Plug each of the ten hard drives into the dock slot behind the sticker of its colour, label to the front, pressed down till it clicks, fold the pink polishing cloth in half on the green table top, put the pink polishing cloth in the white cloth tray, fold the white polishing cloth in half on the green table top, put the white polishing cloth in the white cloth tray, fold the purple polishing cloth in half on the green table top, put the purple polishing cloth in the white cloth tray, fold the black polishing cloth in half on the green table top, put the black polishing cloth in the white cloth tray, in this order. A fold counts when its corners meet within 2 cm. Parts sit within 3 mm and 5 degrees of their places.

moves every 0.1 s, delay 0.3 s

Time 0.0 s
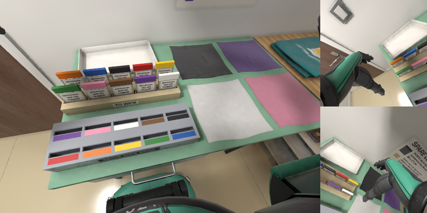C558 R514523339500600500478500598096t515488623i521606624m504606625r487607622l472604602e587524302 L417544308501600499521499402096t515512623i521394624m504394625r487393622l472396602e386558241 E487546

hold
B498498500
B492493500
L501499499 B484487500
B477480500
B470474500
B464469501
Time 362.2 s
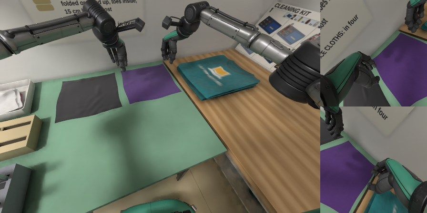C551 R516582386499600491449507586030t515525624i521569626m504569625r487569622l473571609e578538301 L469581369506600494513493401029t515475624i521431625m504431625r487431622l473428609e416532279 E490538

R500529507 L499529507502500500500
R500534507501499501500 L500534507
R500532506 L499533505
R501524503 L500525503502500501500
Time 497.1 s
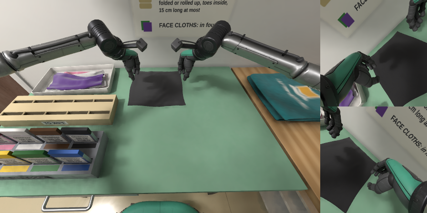C551 R528588363494600499480500598029t515525625i521569626m504569625r488570621l473571609e598546280 L477588363505600499478500402029t515475625i521431625m504431625r487431622l472429610e405538283 E500538

R500503502 L500503501
R499508504499500499500 L498508504499500501500
R499516507 L497516508
R501522510498501499500 L497522510499500501500
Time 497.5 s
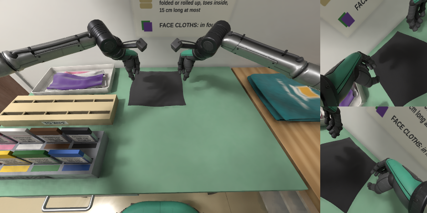C551 R528588363494600499480500598029t515525625i521569626m504569625r488570621l473571609e598546281 L477588364505600499478500402029t515475625i521431625m504431625r487431622l472429610e404538283 E500538

R501526511 L498526510
R500525510499501499500 L498525509500501501500
R500520506499500499500 L498520506499501501500
R500513503499500499500 L499512503
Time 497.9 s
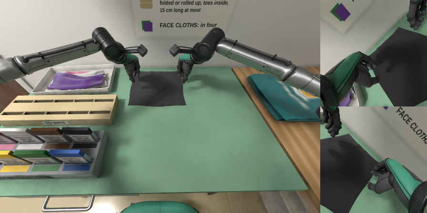C551 R529598367496600496481503598029t515525625i521569626m504569625r488570621l473571609e594549282 L476597368504600497478498402029t515475625i521431625m504431625r487431622l472429610e407541284 E500538

R500508501 L500508501
R500506500 L500506500
R500504500 L500504499
R500503500 L500503499
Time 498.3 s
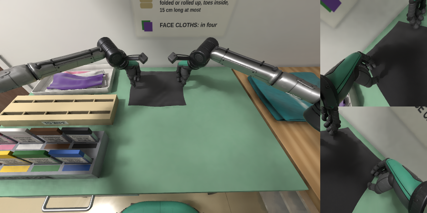C551 R528603368497600495481504598029t515525625i521569626m504569625r488570621l473571609e592551283 L475603369503600496477497403029t515475625i521431625m504431625r487431622l472429610e409544285 E500538

hold
hold
hold
R500502499499500500500 L500502500499500501500m500501500
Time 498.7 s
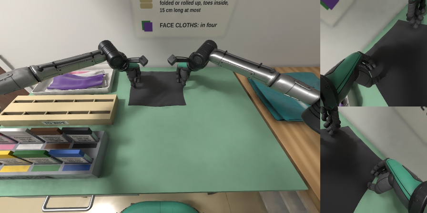C551 R528604369497600496481504598029t515525625i521569625m504569625r488570621l473571609e592552283 L475604369503600496477497403030t515475625i521431625m504431625r487431622l472429610e409545285 E500538

R500502498498500500500 L500502499498500501500
R500502497 L500502497
R500502495 L500502494
R500503492 L500502492
R499503491m501498500 L500502491
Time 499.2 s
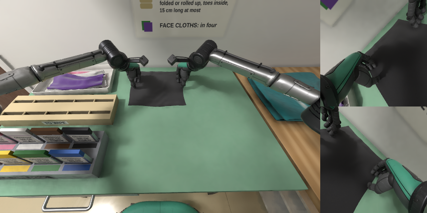C551 R528604368497600495481505598030t515525625i521569626m504570625r488570621l473571609e592552283 L475604369502600495477496403030t515476625i521431625m504429625r487431622l472429610e410545285 E500538

R499503490m501496500 L500502491m500504500e495497498
R499503490e504498498 L500502491
R500503491m500495500 L500503491
R499503490m500494499 L499503491m500505500
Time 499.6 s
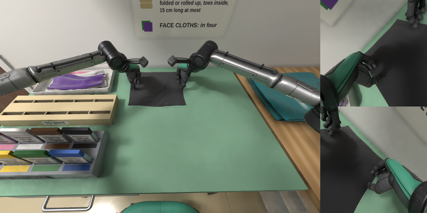C551 R528603365497600495481504598031t515525625i521569626m504572626r488570621l473571609e593552282 L475603366502600496477496403031t515476625i521431625m504429626r487431622l472429610e408544284 E500538

R499503490m500495499 L499503491
R500503491m500495499 L500503491m500505499
R500503492 L500503491m500506499
R500503492 L500503492
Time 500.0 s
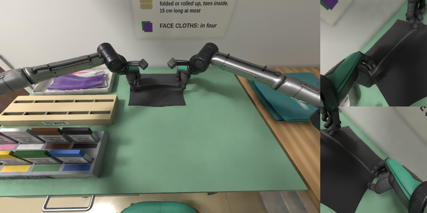C551 R528604363497600495481504598029t515525625i521569626m504569625r488570621l473571609e595551281 L475604363502600496477496403031t515476625i521431625m504429626r487431622l472429610e406544283 E500538

hold
Lm501505499
hold
Rm500498500
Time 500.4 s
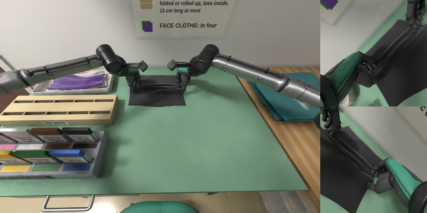C551 R528604360497600495481504598029t515525625i521570626m504568625r488570621l473571609e597552280 L475604361502600496477496403029t515476625i521431625m504431626r487431622l472429610e405544282 E500538

Ri500498500 Lm500503499
hold
R500503498502500500500i500498499m500499500 L499503498502500499500m500502500
R500504497504500500500t500498500i500501499m500501500r500502500l500502500 L499503498505500499500t500502500i500498500m500498500r500497500l500497500
R500504497503500501500i500502499m500503500l500503500 Li500497501m500496501
R500503498t500497500i500503500m500503500r500502500 Li500497500m500496500r500498500
R500503499500500500500m500503500 Lt500503500i500499500m500497500
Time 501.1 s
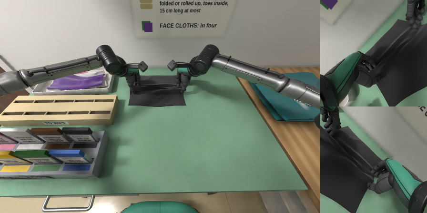C551 R528604360497600498481501598029t515524625i521569625m504568625r488570622l473572609e597552279 L475604361503600499477499403028t515476624i521431625m504434625r487430622l472428610e403544281 E500538

Rt500494500i500503500m500504500r500502500l500502500 Lt500505500m500496500r500499500l500499500
Rt500492500i500503500m500506500r500503500l500503500 Lt500507500i500498500m500494501r500498500l500498500
Rt500491501 Lt500508501
Rt500491501m500505501 L500502499t500508501i500497500m499495501
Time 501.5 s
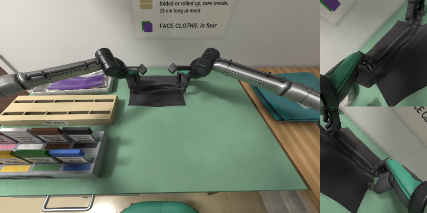C551 R528604360496600500481500598031t515525624i521572625m504571625r487572622l472575609e598552279 L475604360503600500477500403031t515476624i521429625m504430625r487428622l472426610e403544281 E500538

Rt500489501i500503501m500506501r500503500l500503500 Lt500509501i500495500m499494501r500497500l500497500
Rt500488501 Lt500510500i500497500m499494500
Ri500502500m500505501 Lm500494500
Rt500491500 Lt500508500
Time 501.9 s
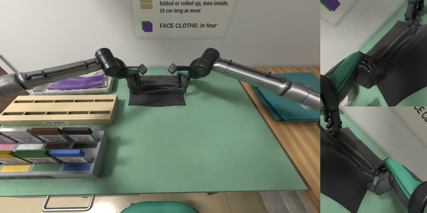C551 R528604360496600500481500598038t515521624i521574625m504575625r487575622l472577609e598552279 L475604360503600500477500403038t515479624i521426625m504426625r487426622l472424610e403544281 E500538

Rt500489500i500503500m500505501r500503500l500503500 Lt500509501i500498500m500495501r500497500l500497500
Rm500506501 Lm500495501
Rt499490499i500503500m500507500r500504500l500503500 Lt500510500i500496500m500493501r500496500l500496500
Rt499492499i500503500m500508500r500503500l500503500
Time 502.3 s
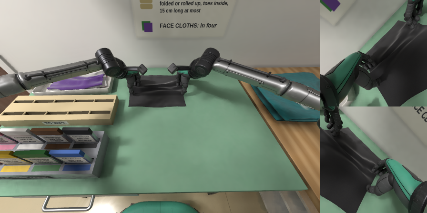C551 R528604360496600500481500598049t516513624i521577625m504578625r487578622l472580610e598552279 L475604360503600500477500403048t515485624i521423625m504421625r487423622l472421610e403544281 E500538

Rt499492499i500504500m499509500r500504500l500504500 Lt500509499i500496500m501494500r500496500l500497500
Rt499493500i500504500m499509501r500504500l500504500 Lt500507500i500497500m501494500l500497500
Rt499493500i500505500m500511501r500505500l501501500 Lt499507500i500496500m501492500r500496500l500496500
Rt499496500i500504500m500510501l501502500 Lt499506500i500497500m500493501r500497500
